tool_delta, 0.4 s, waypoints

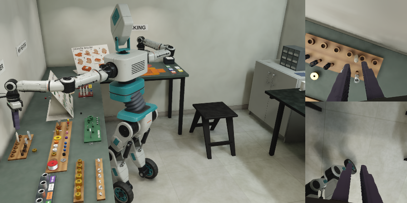R -99 717 2504, 2 100 -8, 97 0 23, 19. L -805 780 1429, -6 100 -5, -65 0 76, 25. Base. Camera 899, 0 39 92, 100 -1 0

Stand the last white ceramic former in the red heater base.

R500500500 L498501554500501500500
